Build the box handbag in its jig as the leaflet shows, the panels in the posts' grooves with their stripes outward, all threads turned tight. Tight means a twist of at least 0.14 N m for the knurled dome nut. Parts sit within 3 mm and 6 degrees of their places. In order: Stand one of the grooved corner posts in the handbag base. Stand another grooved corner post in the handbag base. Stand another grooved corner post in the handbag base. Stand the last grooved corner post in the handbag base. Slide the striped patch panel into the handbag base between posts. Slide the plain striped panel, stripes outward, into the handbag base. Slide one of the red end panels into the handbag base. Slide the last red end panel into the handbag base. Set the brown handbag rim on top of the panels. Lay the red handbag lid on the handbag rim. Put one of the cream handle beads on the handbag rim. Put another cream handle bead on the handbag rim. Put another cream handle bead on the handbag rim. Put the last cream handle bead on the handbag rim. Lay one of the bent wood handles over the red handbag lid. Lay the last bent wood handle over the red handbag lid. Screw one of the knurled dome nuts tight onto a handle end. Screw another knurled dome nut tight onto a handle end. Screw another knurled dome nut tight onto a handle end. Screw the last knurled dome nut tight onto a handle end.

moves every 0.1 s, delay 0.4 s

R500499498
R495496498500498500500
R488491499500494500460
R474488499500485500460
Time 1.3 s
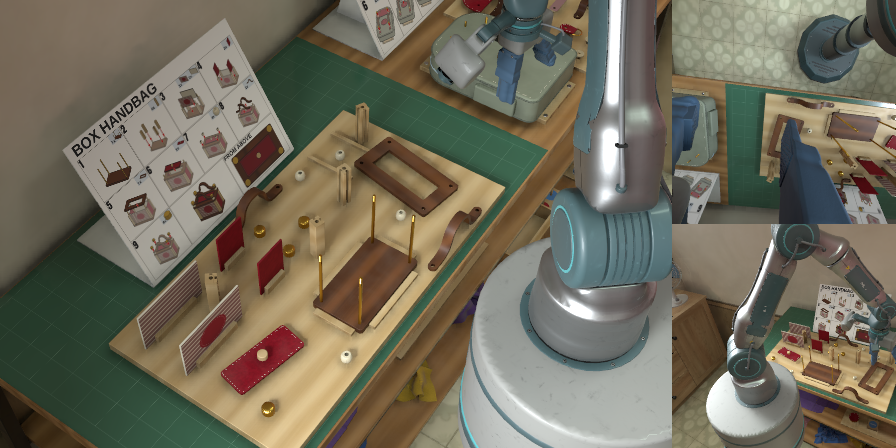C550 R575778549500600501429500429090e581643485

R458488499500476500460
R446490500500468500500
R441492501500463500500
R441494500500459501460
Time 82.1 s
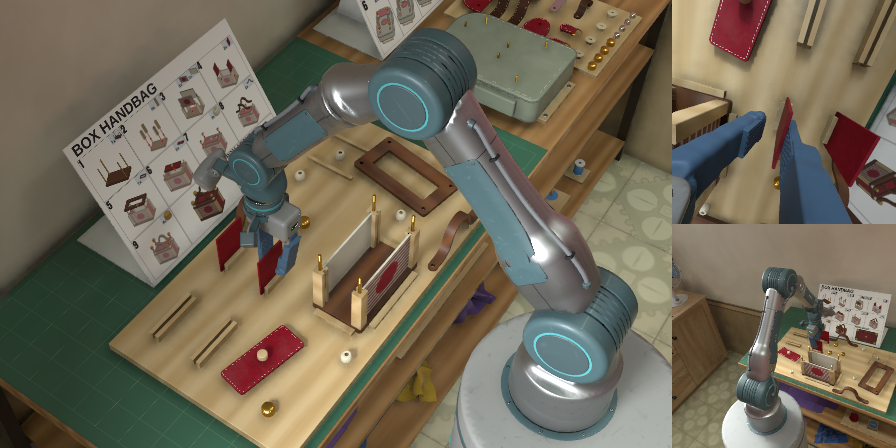C550 R473834506500600500419500559024e530701470

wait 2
R501490500
R501480499500499501500
R502467499501492501500
R503459498501483500500
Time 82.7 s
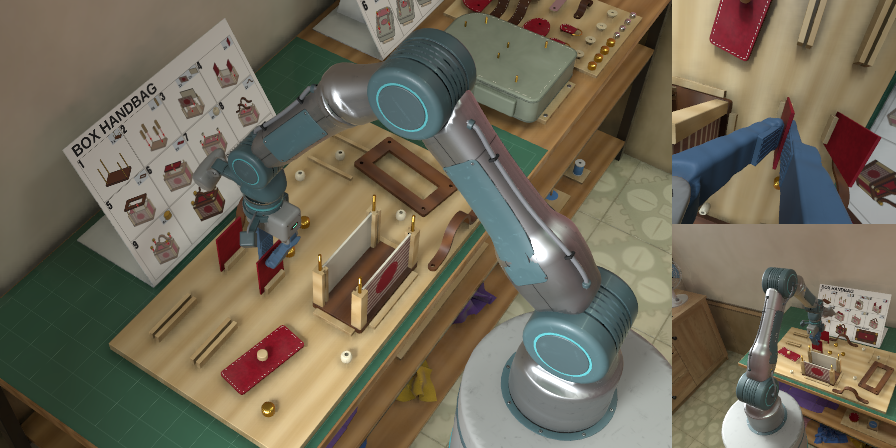C550 R473834506500600500419500559003e530701470

R506451496500473500500
R509447494499466499500
R516447491500461500500
R521450488500458500500
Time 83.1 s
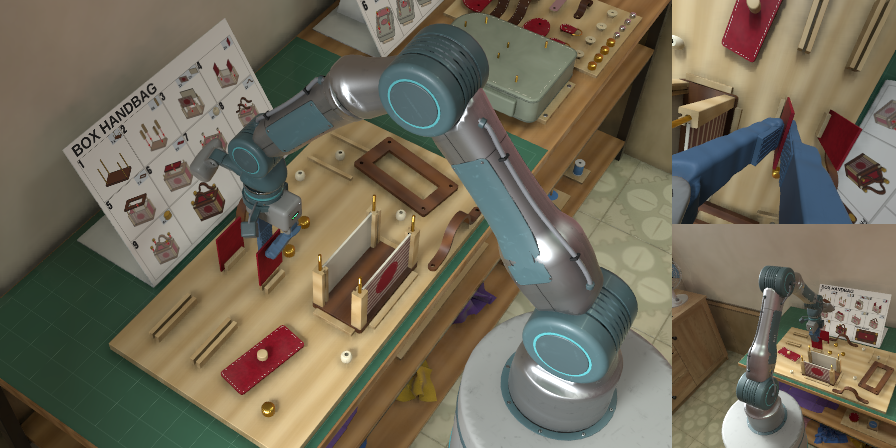C550 R474823506499600501413499549003e535696466

R528456483500457500500
R533463480499457499500
R538474477499460498500
R539485476499463499500
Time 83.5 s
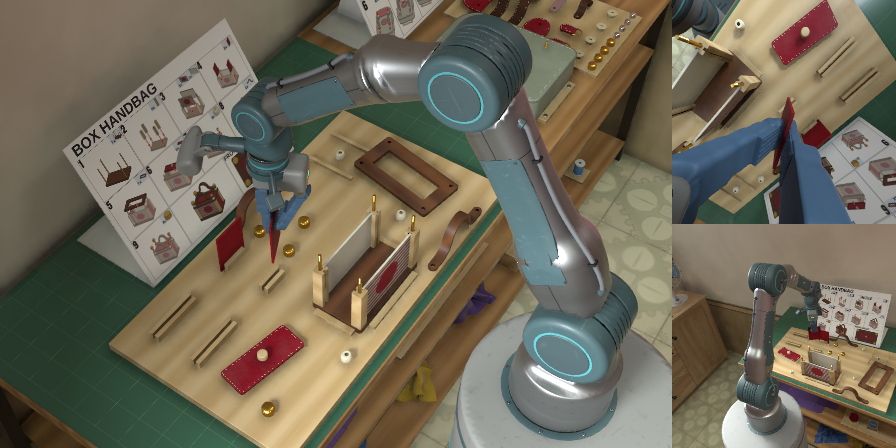C550 R479803502499600501400499499003e548687458

R538498477500468499500
R534508480500474499500
R525517485500480499500
R516521490499485499500
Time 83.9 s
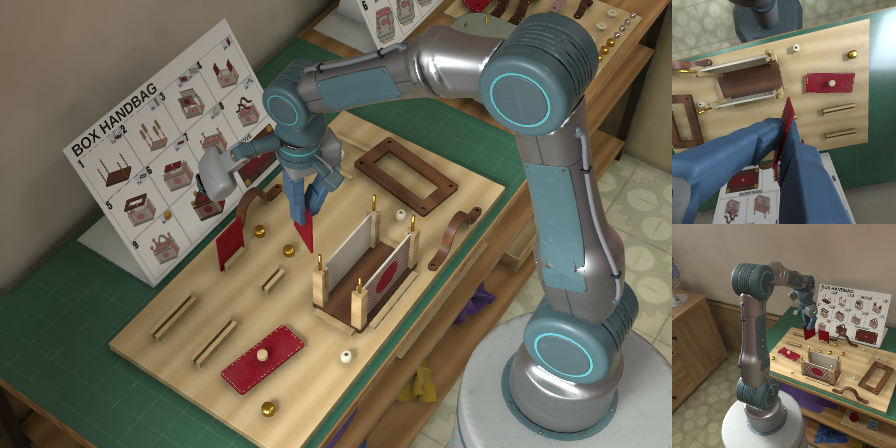C550 R493791493499600501416499445003e563680449

R508522495499491499500
R504519498
R501515499
R502511499
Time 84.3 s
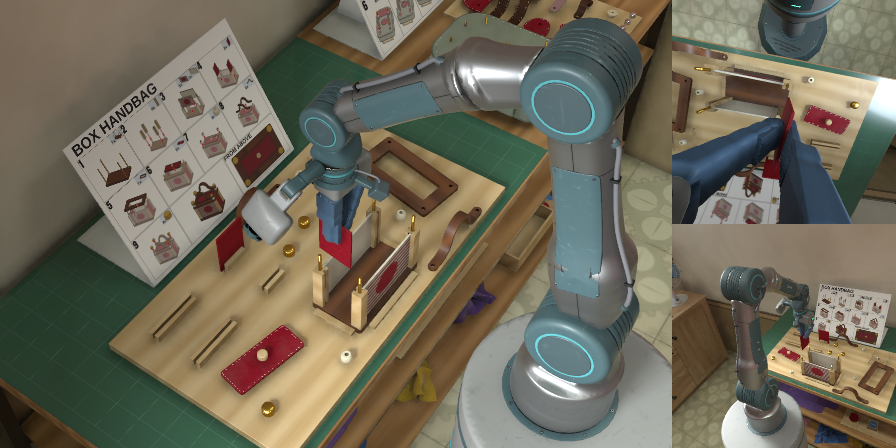C550 R503797487499600501437500422003e569678445

R501508499
R501505500
R501503500
R501502500
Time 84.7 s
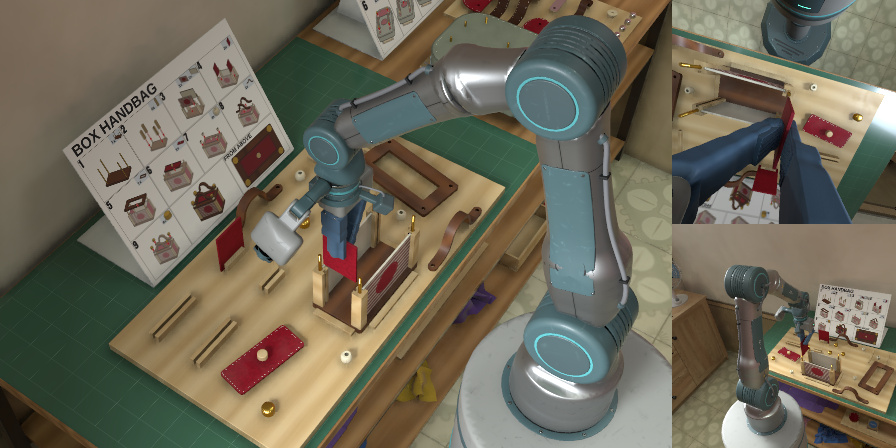C550 R503804487500600500439500420003e565679447

hold
hold
hold
hold
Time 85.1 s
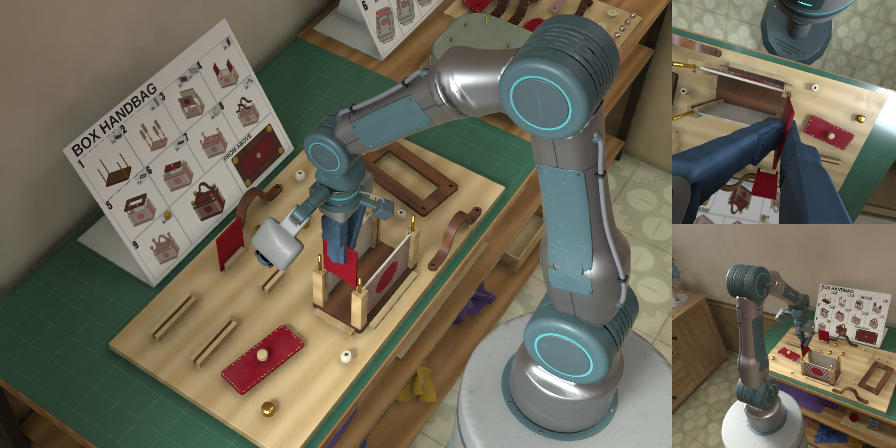C550 R504806487500600500439500420003e564680448

hold
R501501500500499500500
R501504500500498500500
R501505500
R501504499
R501503499
R501503499
hold
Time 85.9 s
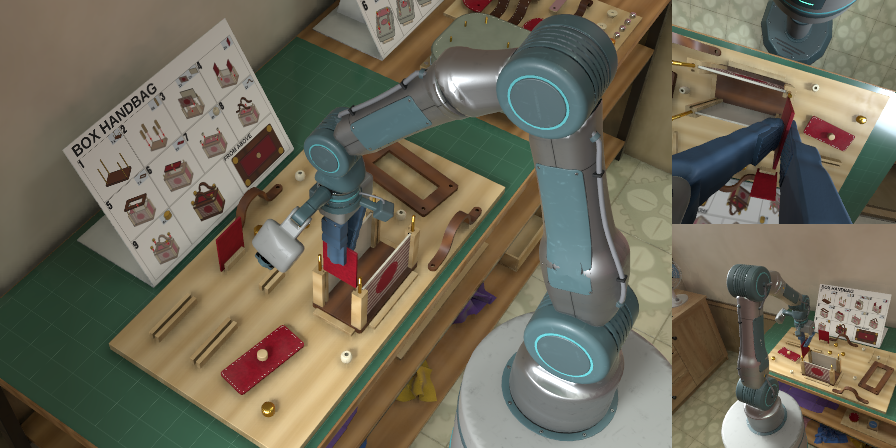C550 R503808487500600500441500420003e563680449

hold
R502499500
hold
hold
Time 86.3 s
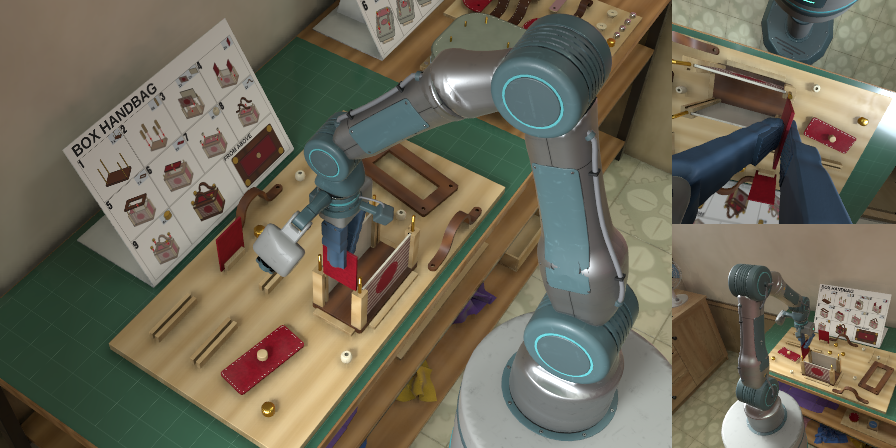C550 R503809487500600500441500419003e562680449

hold
R501507500
R501517500
R501525500
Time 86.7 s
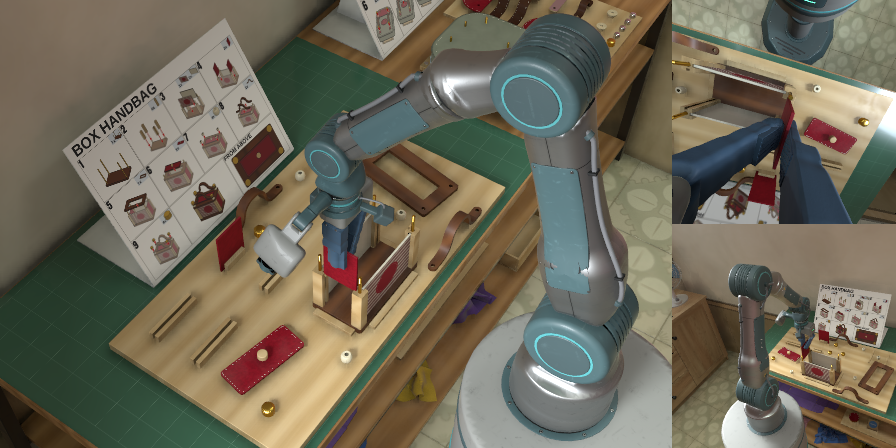C550 R504810487500600500441500419003e562680449

R501528500
R502529499
R502529499501499501500
R502524500
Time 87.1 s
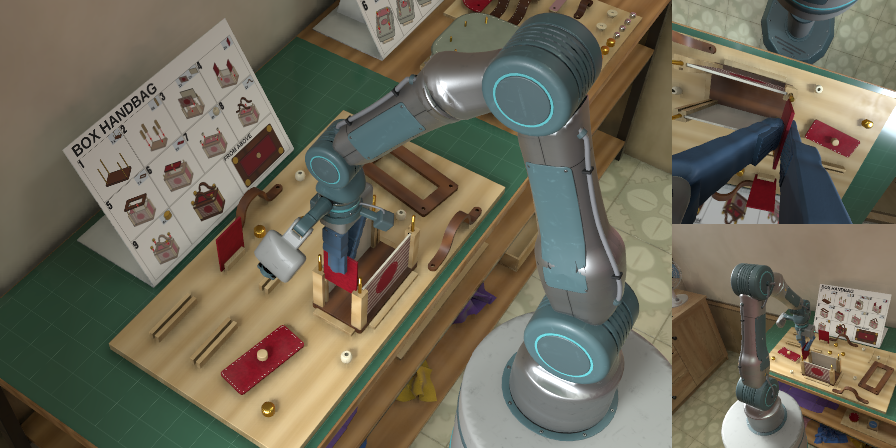C550 R504816487500600500441500419003e558682452

R501518500
R501512500
R501507499
R502503499
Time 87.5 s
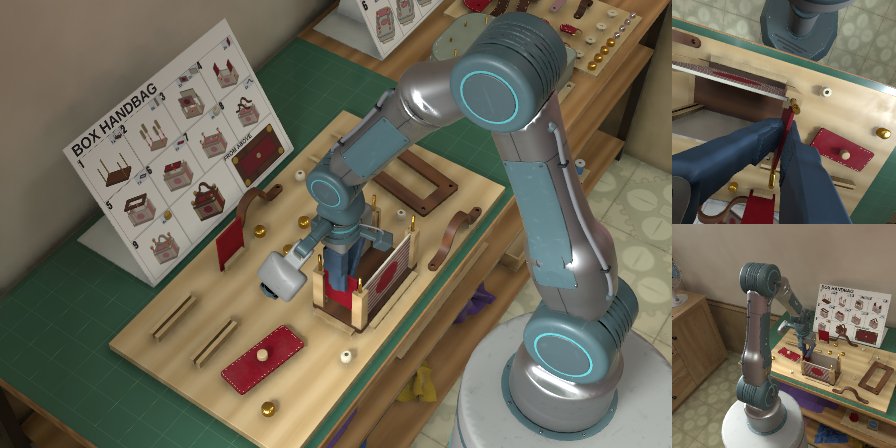C550 R504827487500600501441500419003e551685457

hold
hold
hold
hold
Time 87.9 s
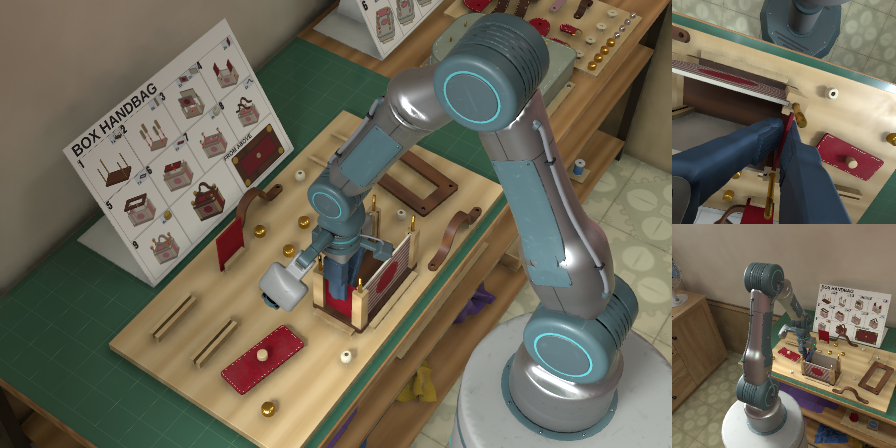C550 R504831487499600501441500419003e548687458

R501499499
R501499499500499500500
hold
hold
hold
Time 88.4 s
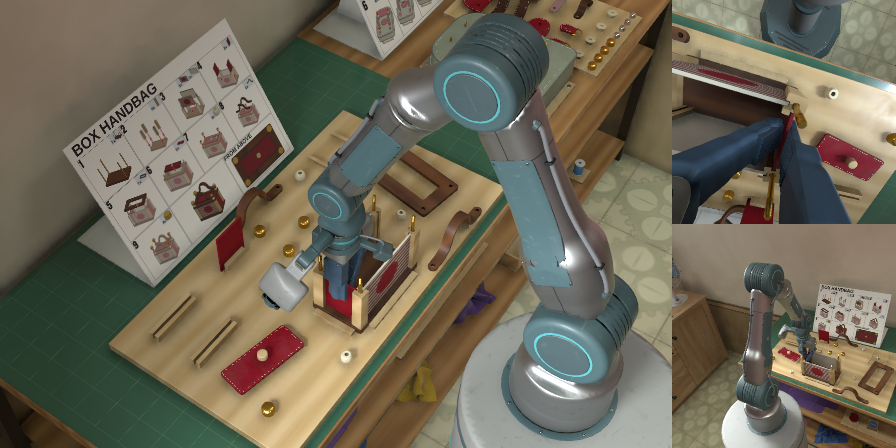C550 R504831487499600501441500419003e548687458

hold
R501499499500499500500
hold
R501499499500499500500
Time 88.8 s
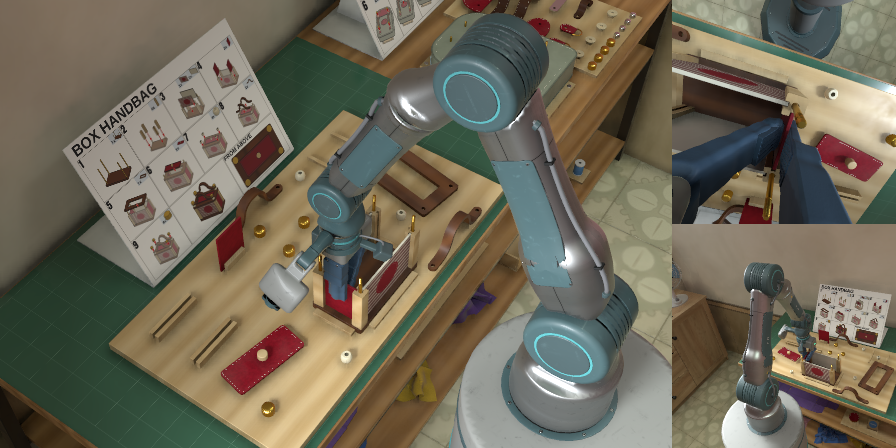C550 R504831487500600501442501418003e548687458

hold
hold
hold
R501499500500499500500
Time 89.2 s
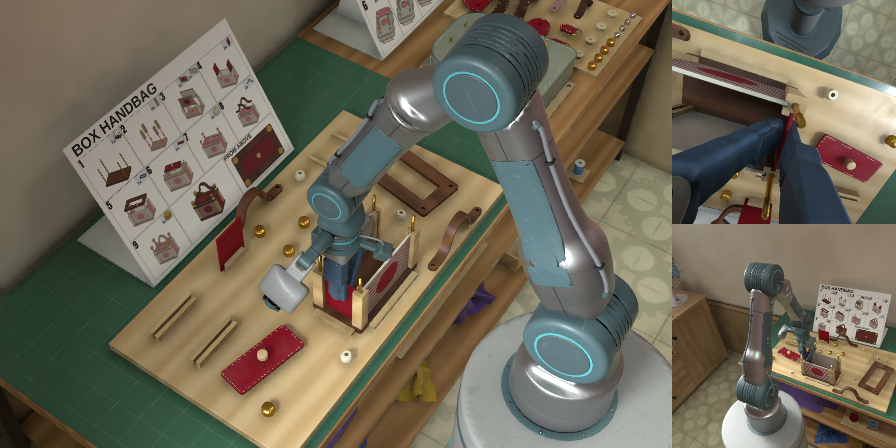C550 R504831487500600501443501418003e548687458

hold
R501499499500498500500
hold
hold
hold
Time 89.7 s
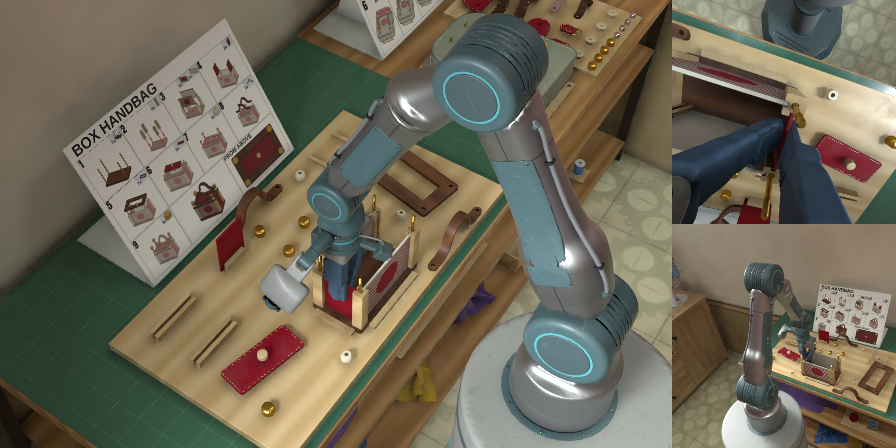C550 R504831487500600501444501417003e548687458

hold
R501499500500500501518
hold
hold
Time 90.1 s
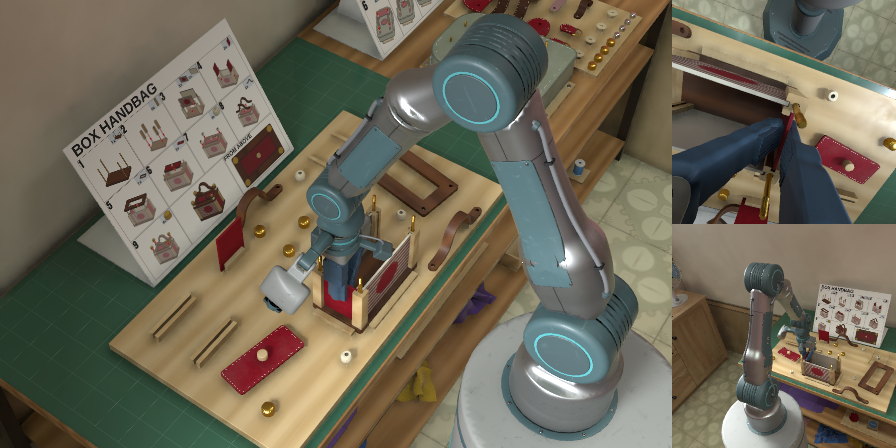C550 R504831487500600501445501417003e548687458

R500499500500500500500
hold
hold
hold
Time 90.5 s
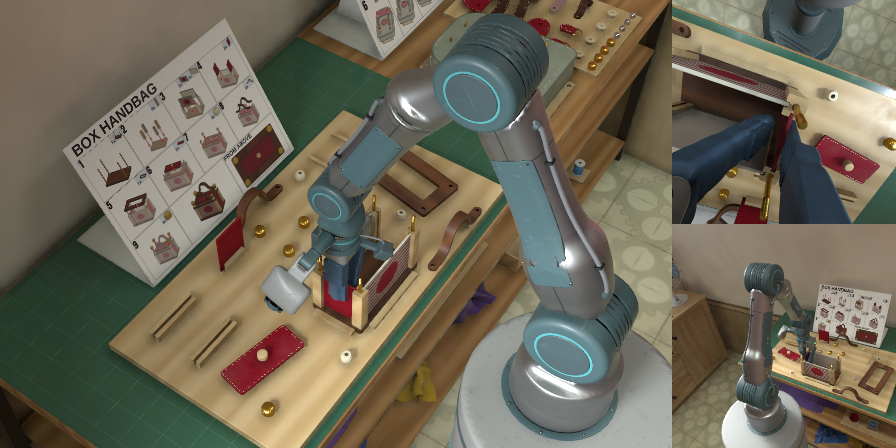C550 R504831487499600501445500417024e548687458

R501494498
R500488497
R500482497
R500478499
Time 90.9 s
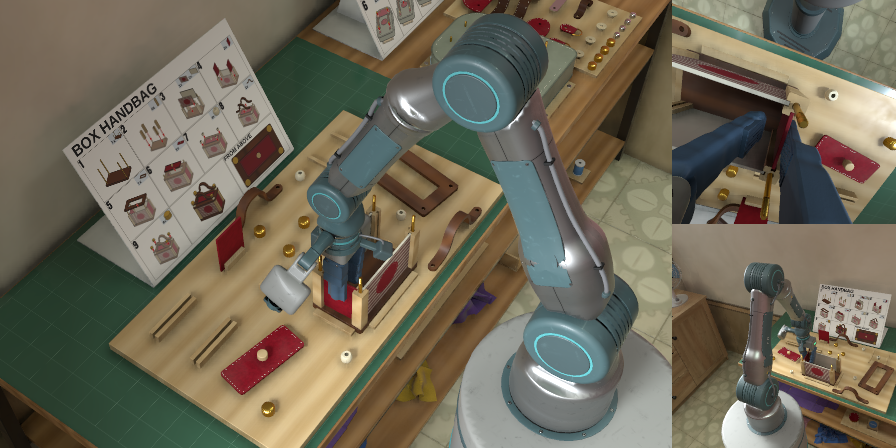C550 R503831487499600501445500416024e548687458

R500467500500504500500
R499455501500509500500
R495449504500516500500
R490452507499521500500
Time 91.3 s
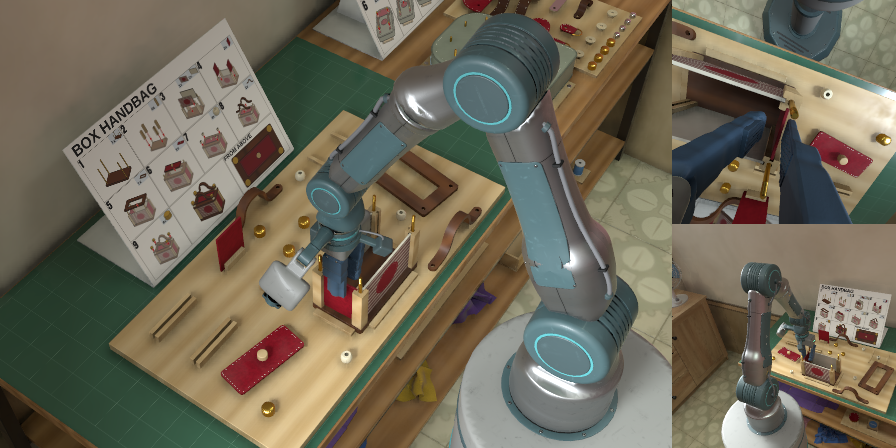C550 R503825486499600501445500416024e552685455

R482460512499525500500
R476469516499526500500
R468481521500528500500
R462491525500531500500
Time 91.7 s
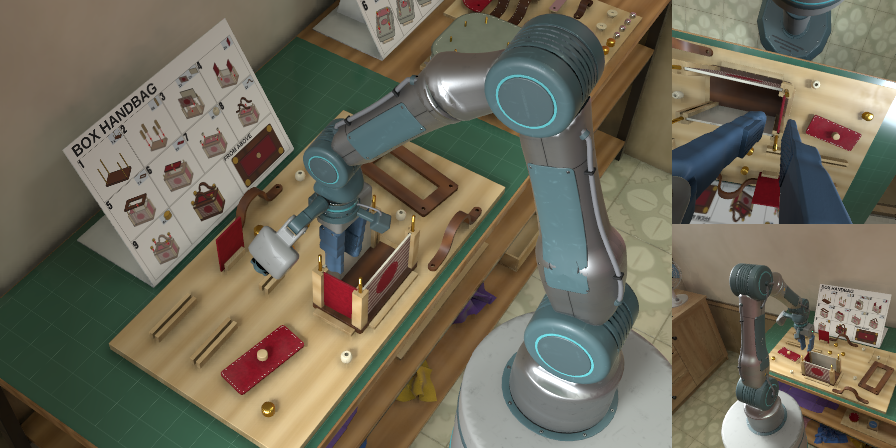C550 R501807487499600501430500429024e563680449

R458501528500535500500
R457508529500537501500
R457515528500538501500
R458520527501537501500
